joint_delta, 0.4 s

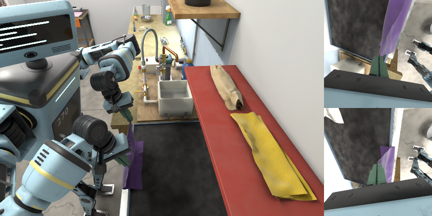R joints 105 62 -71 125 -93 91 -48, 433 -254 168, 33 12 -94, -88 -33 -35, 2. L joints 122 6 -89 106 87 -95 18, 399 -39 168, 35 5 -94, -93 -14 -35, 1. Torso joints 485. Base. Camera 590 -599 746, -6 74 -67, 100 9 0

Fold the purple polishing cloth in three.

R483497473488454453491498 L484503472495454518493499 B500500500
